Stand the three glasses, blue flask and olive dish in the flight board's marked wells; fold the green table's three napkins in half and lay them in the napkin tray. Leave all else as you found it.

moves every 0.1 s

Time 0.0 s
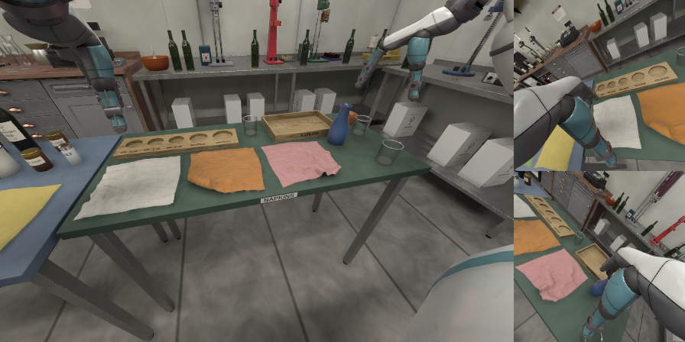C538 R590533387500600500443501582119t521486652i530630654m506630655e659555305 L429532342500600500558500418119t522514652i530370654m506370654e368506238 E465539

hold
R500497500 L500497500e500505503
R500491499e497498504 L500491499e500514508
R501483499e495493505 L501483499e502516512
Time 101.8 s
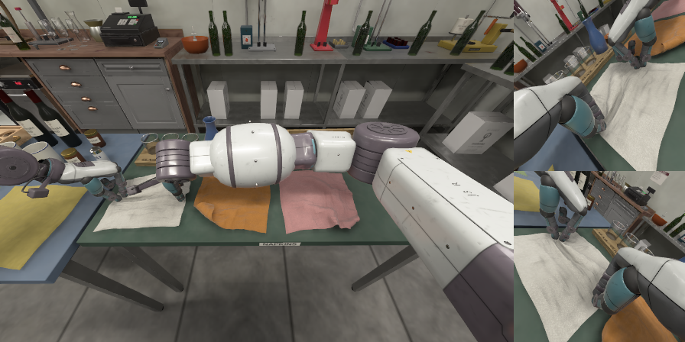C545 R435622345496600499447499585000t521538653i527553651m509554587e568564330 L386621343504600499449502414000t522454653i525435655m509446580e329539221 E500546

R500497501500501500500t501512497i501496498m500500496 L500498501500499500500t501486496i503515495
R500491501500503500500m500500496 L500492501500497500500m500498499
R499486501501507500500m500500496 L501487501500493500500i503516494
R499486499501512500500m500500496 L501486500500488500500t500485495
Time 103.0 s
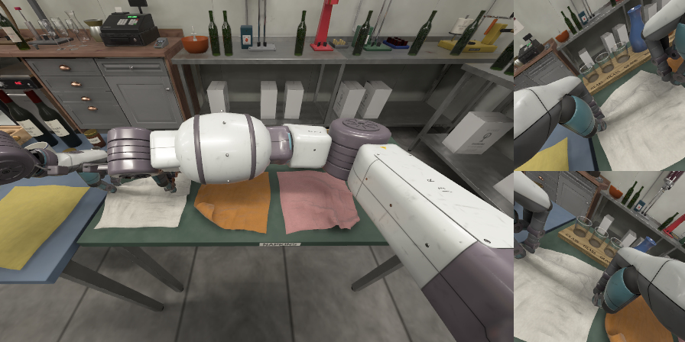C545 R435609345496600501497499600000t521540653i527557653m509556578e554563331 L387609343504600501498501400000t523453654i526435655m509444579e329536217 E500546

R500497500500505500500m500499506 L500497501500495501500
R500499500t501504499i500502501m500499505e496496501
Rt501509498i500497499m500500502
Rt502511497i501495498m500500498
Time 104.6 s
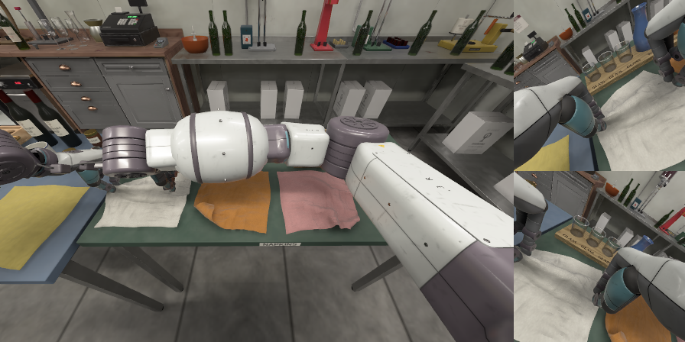C545 R435609345496600501500499600000t521541652i526559654m509555581e552562331 L387608343503600501500501400000t523453654i526435655m509444579e329536217 E500546

R501516503t500486501i496525503m500500507
R501519504t500483501i496531503m500500507
R501516504t500487500i497525499m500500508
R501509502m500500503
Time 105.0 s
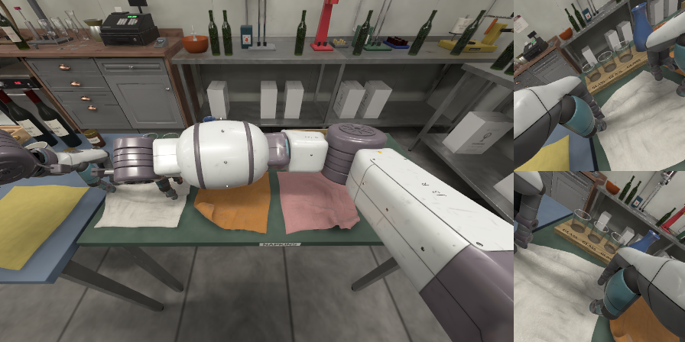C545 R435616347496600501500499600028t521524653i522590656m509555590e553565330 L387608343503600501500501400000t523453654i526435655m509444579e329536217 E500546

Rm500500503
Rm500500502
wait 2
Rt501500500
R500504500
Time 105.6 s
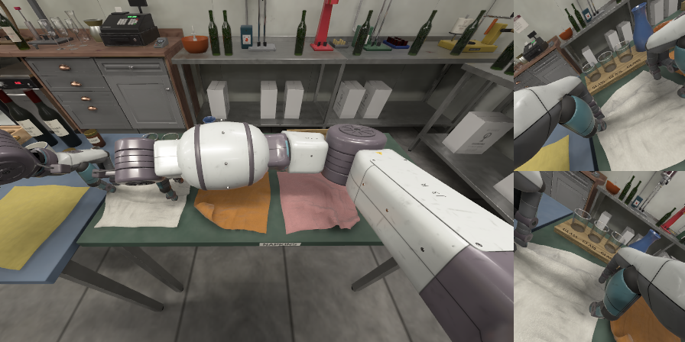C545 R435616347496600501500499600031t521522653i522594655m509555592e553566330 L387608343503600501500501400000t523453654i526435655m509444579e329536217 E500546

R500511501
R500517501
R500517500
R500513500
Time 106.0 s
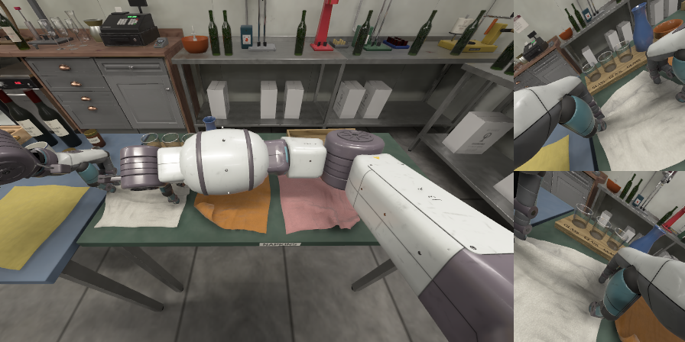C545 R435621347496600501500499600031t521522653i522594655m509555592e553569330 L387608343503600501500501400000t523453654i526435655m509444579e329536217 E500546

R500508500
hold
R500505500 L500501501
Ri500500499
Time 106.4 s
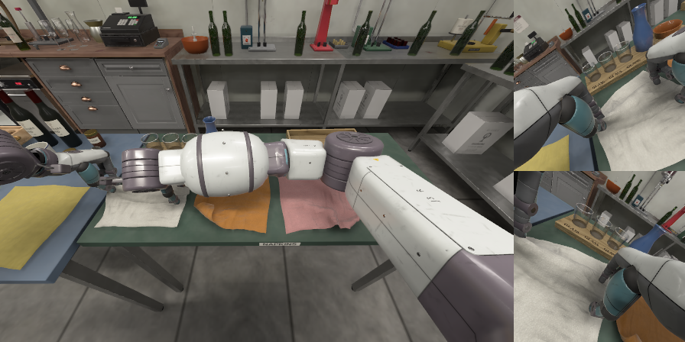C545 R435622347496600501500499600031t521523653i522594655m509555592e553570330 L387608343503600501500501400000t523453654i526435655m509444579e329536218 E500546

R500504500
hold
Rt500501500i500499500
Rt501506500i501494500m500499499
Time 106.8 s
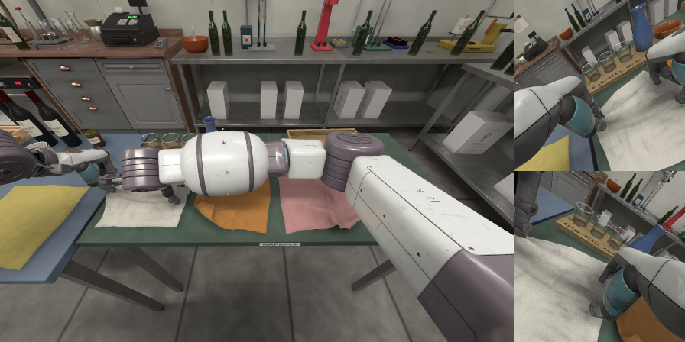C545 R435622347496600500500499600031t521523653i521594654m509555592e553570330 L387608343503600501500501400000t523453654i526435655m509444579e329536218 E500546

Rt501512499i502488499m500499496
Rt501515498i502484498
Rt501513498i501490499m500500496
R500503502500500500500t500496500i499509501m500500503
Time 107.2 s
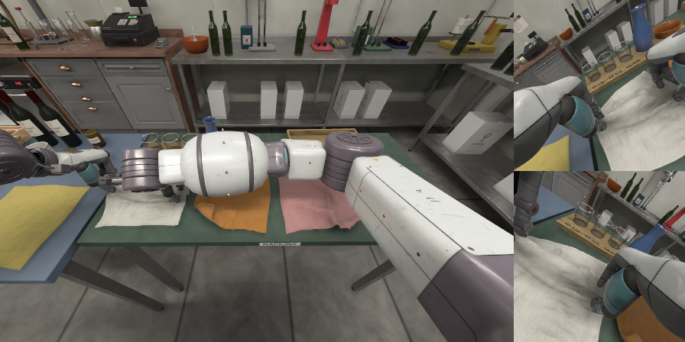C545 R435622347496600500499500600015t522531652i523580653m509554588e553570330 L387608343503600501500501400000t523453654i526435655m509444579e329536218 E500546

Rt500490501i498513502m500500503
R501503501t500488501i498513501
Rt500491501i498511501m499501502
Rt500493501i499510501
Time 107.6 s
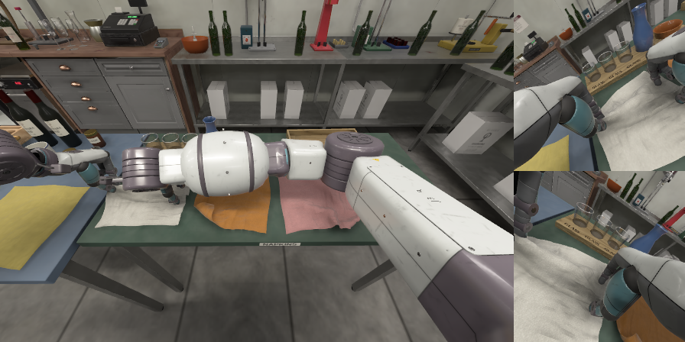C545 R435622347496600500499500600029t522523653i522591654m509554592e553570330 L387608343503600501500501400000t523453654i526435655m509444579e329536218 E500546

Ri499509501
Rt500497501i499507501m500500501
R500504500500498499500t500505500i500498500
R500504500500495499500t500506500i500496500
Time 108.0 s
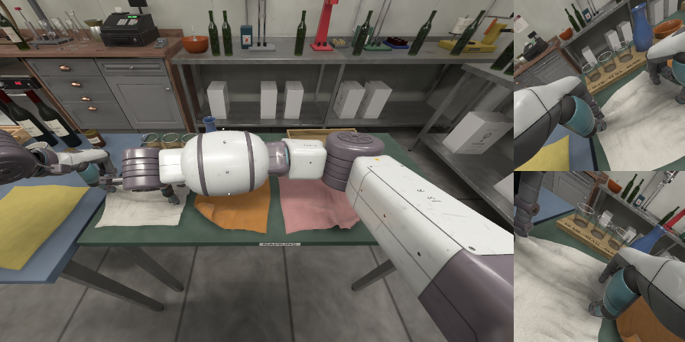C545 R435622347496600500498500600031t522523654i521594655m508554593e553570330 L387608343503600501500501400000t523453654i526435655m509444579e329536218 E500546

R500504501500494500500
R501503501500493500500t499501500i501495500
R501504501500493500500i501495500
R501504501500493500500i500495500
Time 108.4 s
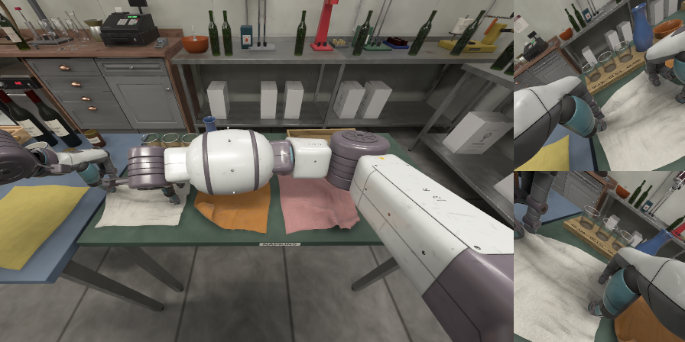C545 R435622347496600500489500599029t524523654i522590655m508554593e556569330 L387608343503600501500501400000t523453654i526435655m509444579e329536218 E500546

R501503500500493500500i501495500
R500504500500492500500i501495500
R500504500499492500500i501494500
R501503500499492499500i501494500
